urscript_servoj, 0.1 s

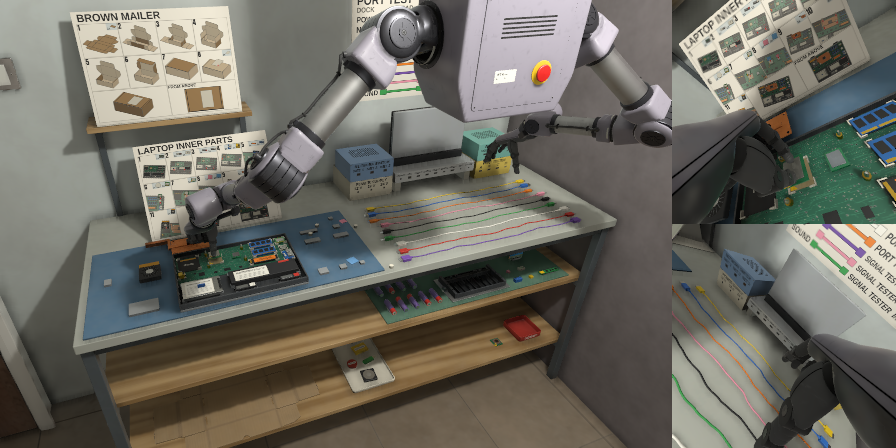R joints -37 43 125 26 -44 13, 320 -370 173, 0 0 -100, 97 25 0, 96, tips 15 -12 123, 26 105 124, 5 106 125, -16 106 122, -40 102 103. L joints -19 48 76 62 -28 -8, 335 600 57, -2 -7 -100, -99 -16 3, 2, tips 14 -34 125, 21 -59 126, 5 -45 63, -12 -42 56, -28 -39 51. Torso joints 628. Base. Camera -832 680 814, 80 -31 -52, -37 -93 0
servoj([-0.6470, 0.7570, 2.1831, 0.4491, -0.7730, 0.2307]) # right
rq_move(0) # right
set_thumb([0.015, -0.012, 0.123]) # right
set_index([0.026, 0.105, 0.124]) # right
set_middle([0.005, 0.106, 0.125]) # right
set_ring([-0.016, 0.106, 0.122]) # right
set_little([-0.040, 0.102, 0.103]) # right
servoj([-0.3280, 0.8333, 1.3343, 1.0784, -0.4803, -0.1343]) # left
rq_move(249) # left
set_thumb([0.014, -0.034, 0.125]) # left
set_index([0.021, -0.059, 0.126]) # left
set_middle([0.005, -0.045, 0.063]) # left
set_ring([-0.012, -0.042, 0.056]) # left
set_little([-0.028, -0.039, 0.051]) # left
set_torso([0.628])
set_base([0.000, 0.000, 0.0000])

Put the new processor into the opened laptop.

servoj([-0.3166, 0.8246, 1.3174, 1.1025, -0.4788, -0.1769]) # left
rq_move(255) # left
set_thumb([0.016, -0.047, 0.121]) # left
set_index([0.020, -0.047, 0.122]) # left
set_little([-0.028, -0.040, 0.051]) # left
